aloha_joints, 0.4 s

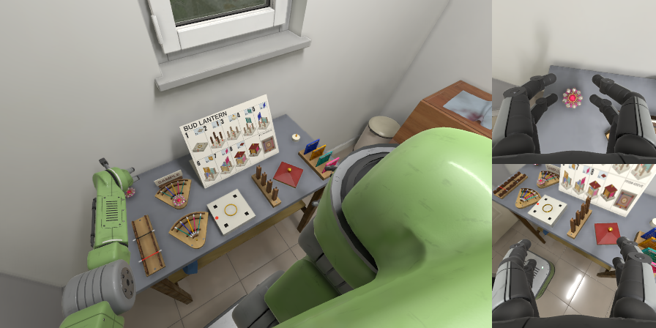R joints 88 -41 91 53 153 164 97, 254 -457 211, 63 35 -70, 48 -88 -1, 126, tips 18 -74 147, 18 74 147, -18 74 147, -18 -74 147. L joints -12 24 26 37 151 57 -85, 759 98 89, 65 4 -76, 6 -100 -1, 54, tips 18 35 146, 18 -35 146, -18 -35 147, -18 35 147. Torso joints 754. Base. Camera 95 -43 813, 50 -34 -79, -56 -83 0
[-0.209, 0.425, 0.462, 0.642, 2.641, 0.994, -1.478, 0.43, 0.018, 0.035, 0.146, 0.018, -0.035, 0.146, -0.018, -0.035, 0.147, -0.018, 0.035, 0.147, 1.531, -0.720, 1.591, 0.925, 2.668, 2.855, 1.696, 1.00, 0.018, -0.074, 0.147, 0.018, 0.074, 0.147, -0.018, 0.074, 0.147, -0.018, -0.074, 0.147, 0.754, 0.000, 0.000, 0.000]

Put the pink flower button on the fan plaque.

[-0.205, 0.526, 0.328, 0.556, 2.645, 0.856, -1.379, 0.43, 0.018, 0.035, 0.146, 0.018, -0.036, 0.146, -0.018, -0.035, 0.147, -0.018, 0.035, 0.147, 1.532, -0.721, 1.593, 0.923, 2.667, 2.856, 1.694, 1.00, 0.018, -0.074, 0.147, 0.018, 0.074, 0.147, -0.018, 0.074, 0.147, -0.018, -0.074, 0.147, 0.754, 0.000, 0.000, 0.000]
